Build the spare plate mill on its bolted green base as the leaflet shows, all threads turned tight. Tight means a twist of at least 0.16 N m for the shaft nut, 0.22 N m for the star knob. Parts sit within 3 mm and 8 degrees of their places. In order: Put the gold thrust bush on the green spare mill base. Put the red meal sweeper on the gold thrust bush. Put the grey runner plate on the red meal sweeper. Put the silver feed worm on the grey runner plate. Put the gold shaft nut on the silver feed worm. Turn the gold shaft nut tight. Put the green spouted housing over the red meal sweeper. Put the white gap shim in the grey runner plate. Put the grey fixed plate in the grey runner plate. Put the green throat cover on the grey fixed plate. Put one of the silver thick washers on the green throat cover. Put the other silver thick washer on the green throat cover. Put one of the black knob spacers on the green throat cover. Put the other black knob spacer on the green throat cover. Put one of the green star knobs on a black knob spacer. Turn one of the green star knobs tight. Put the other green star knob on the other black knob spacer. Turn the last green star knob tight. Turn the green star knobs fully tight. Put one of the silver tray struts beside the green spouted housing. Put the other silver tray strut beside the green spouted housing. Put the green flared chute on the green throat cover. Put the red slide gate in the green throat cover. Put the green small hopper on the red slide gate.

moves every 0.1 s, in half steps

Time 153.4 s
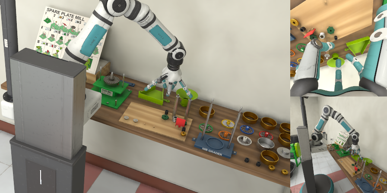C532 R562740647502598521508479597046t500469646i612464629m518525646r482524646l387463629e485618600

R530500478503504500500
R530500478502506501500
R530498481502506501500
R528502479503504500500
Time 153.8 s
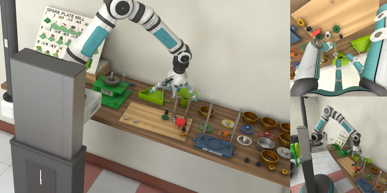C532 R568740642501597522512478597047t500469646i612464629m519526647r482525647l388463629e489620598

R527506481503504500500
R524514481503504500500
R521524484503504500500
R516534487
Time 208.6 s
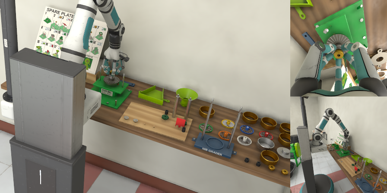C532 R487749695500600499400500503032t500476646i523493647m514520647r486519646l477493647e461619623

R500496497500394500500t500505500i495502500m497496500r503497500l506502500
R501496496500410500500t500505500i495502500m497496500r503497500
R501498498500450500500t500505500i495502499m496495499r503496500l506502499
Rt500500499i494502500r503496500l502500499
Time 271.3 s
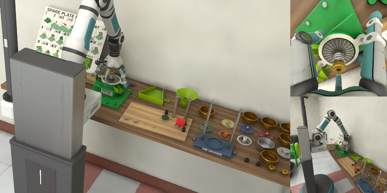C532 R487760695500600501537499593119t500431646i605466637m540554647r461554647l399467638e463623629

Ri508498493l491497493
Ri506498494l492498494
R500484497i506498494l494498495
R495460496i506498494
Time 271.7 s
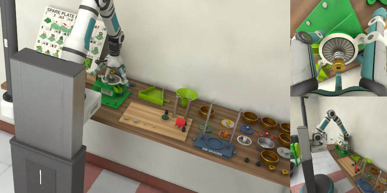C532 R487758695500600501537499593119t500432646i608465634m540554647r460555647l389464631e463622628

R479438490i506498494m500501500l497499498
R459426483i504499496
R441428476i504499496
R430440471
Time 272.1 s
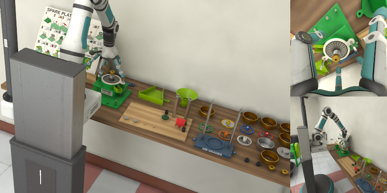C532 R477744692500600501537499593119t500432646i609465633m540554647r460555647l388464630e457616618

R421468469
R414500465
R409522464
R408532463
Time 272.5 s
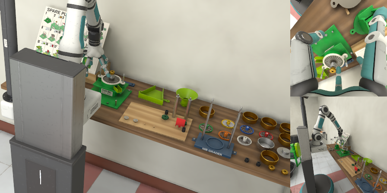C532 R458744685500600501537499593119t500432646i609465633m540554647r460555647l389464631e450612610

R408534463
R408532463
R409532464
R409534464499500502500
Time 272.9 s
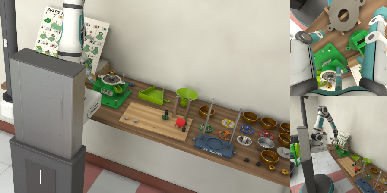C532 R438752678501600501537499593119t500432646i609465633m540554647r460555647l389464631e444612610

R409534464
R409532464
R424532469
R449536477
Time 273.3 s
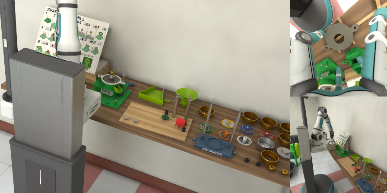C532 R420759671501600501537499593119t500432646i609465633m540554647r460555647l389464631e438614613

R474530488
R491514495
hold
hold
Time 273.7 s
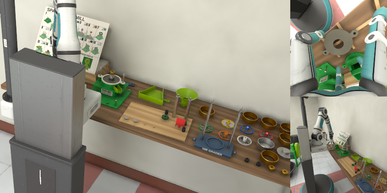C532 R418762670500600500537500593119t500432646i609465633m540554647r460555647l389464631e435615616

hold
hold
R500498500
hold
R500498500
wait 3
R502520494500498500500
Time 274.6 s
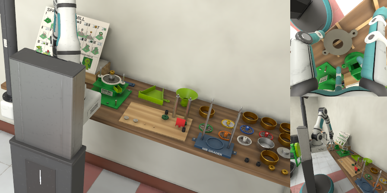C532 R418762671500600500537500593119t500432646i609465633m540554647r460555647l389464631e435615616

R504544493
R502558494498498499500l498499498
R501558498
R501548498
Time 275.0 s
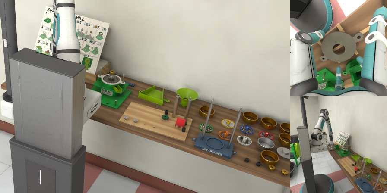C532 R418773670501600499535500594119t500432646i609465633m540554647r460555647l388463630e432620626

R503532497l500500499
R501514496
R500502497
R501502498500500500500t500504500m498497500r502497500
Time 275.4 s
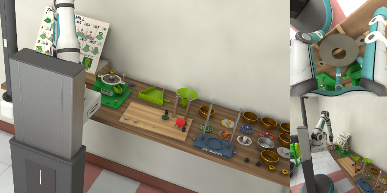C532 R418778670500600500535500593119t500432646i609465633m539555647r460555647l388464629e431622629

R501500498t500505500m497496500r503496500l499500500
Rm497496500r503496500
Rt500503500m497496500r503496500
Rt500497500m497495500r503496500
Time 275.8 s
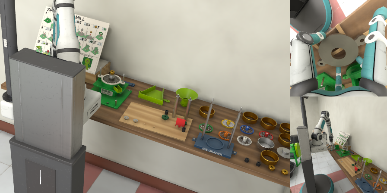C532 R418778670500600501536499593111t500436646i609465633m537552646r463551646l387463629e431622629

Rt500497500m497495500r503496500
Rm497495500r503496500
Rm497495500r501500500
Rt500508500i503498497m496495500r504495500
Rt500522499i501499499m489485499r511485499l503501503
Rt500534494i498500502m482476495r518476495l506502505
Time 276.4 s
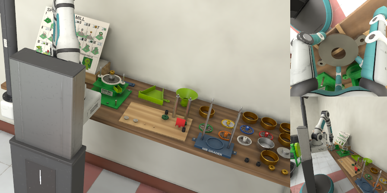C532 R418778670500600500536499593106t500438647i609464632m536549646r465549646l388464630e431622629

Rt500535492i495502504m480473493r519473493l507502506
Rt500537491i493502505m479472493r520472493l506502505
Rt500536491i494502505l506502505
Ri494502504l506502505
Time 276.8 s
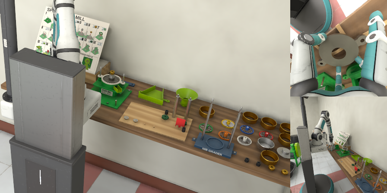C532 R418778670500600501535499594104t500439646i603466637m535549646r465548646l395466636e431622629

Ri494502504l506502504
hold
R501494498i495502503
R501480498l504501502
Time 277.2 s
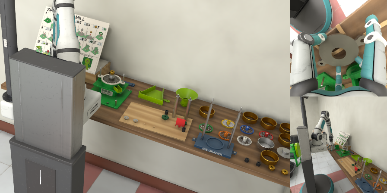C532 R418778670500600500535499594104t500439646i597468641m535549646r465548646l401468640e431622629

R506466500i496501502m479471492r521472492l505502503
R510456501
R528444508i497501501l505502503
R549432516
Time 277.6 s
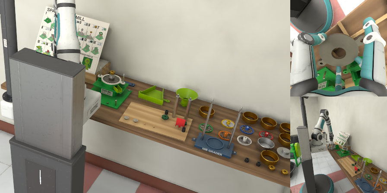C532 R421770671500600500535500594104t500439646i593470644m535549646r465548646l406470643e435618623

R569428525i497501501
R577432527
R583436529
R586440529
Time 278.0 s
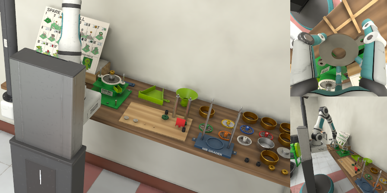C532 R436756677500600500535500594104t500439646i590471644m535549646r465548646l408471644e443613614

R587442530
R587442530
R587444530501500498500
R589444532
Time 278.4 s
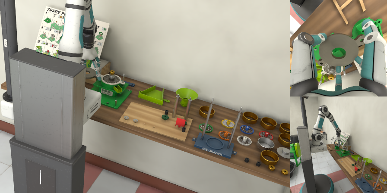C532 R455745683500600500535500594104t500439646i590471645m535549646r465548646l408471645e449612610

R590454533
R595470534
R598484534
R596488532501498498500
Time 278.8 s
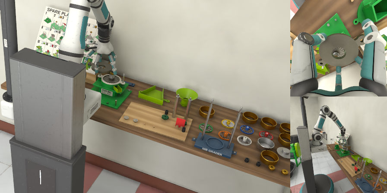C532 R475739690500600500535500594104t500439646i590471645m535549646r465548646l408471645e454613613

R579496525m480471492r522473492
R549510513
R523514507
hold
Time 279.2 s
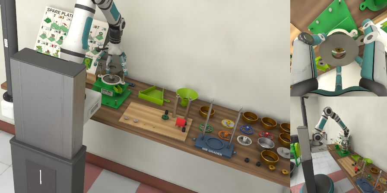C532 R487741695500600500534500594104t500439646i590471645m535548646r466548646l408471645e459616618

hold
R498494496
hold
hold
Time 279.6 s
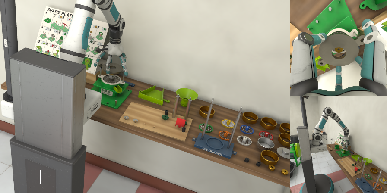C532 R487741695501600501534499594104t500439646i590471645m536548646r466548646l408471645e459616618

R501496498500502500500
R503498497
R503502497500502500500
R501504498
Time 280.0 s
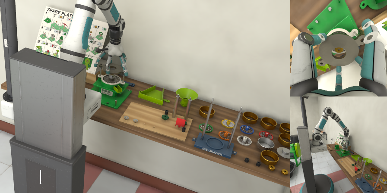C532 R487742695501600500535499594104t500439646i590471645m536548646r466548646l408471645e460616619

R501506498m478472492r520473492
R501506498
hold
hold
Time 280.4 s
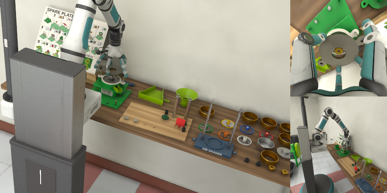C532 R487745695501600500536499593104t500439646i590471645m535548646r466548646l408471645e460617620

hold
hold
R500494497
R501494496
hold
R501494496
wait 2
R500512497
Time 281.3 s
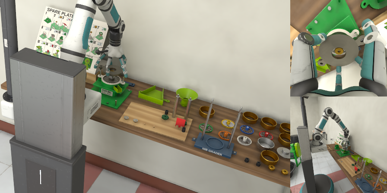C532 R487744694501600500536499593104t500439646i590471645m535548646r466548646l408471645e460617620

R500532497
R500546497
R503546497
R503534497
